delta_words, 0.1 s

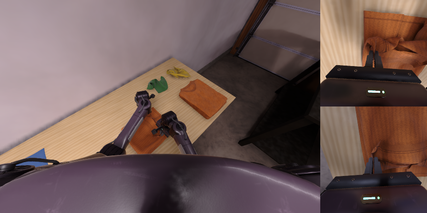R 13 717 227, -16 98 -8, -67 -5 74, 4. L -116 717 375, -5 100 -4, 66 0 -75, 4. Base. Head 0 58. Camera 1577, 0 85 53, 100 0 0

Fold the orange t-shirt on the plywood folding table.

R down 1 open 31 L right 0 tipaway 0 open 31 B500500500
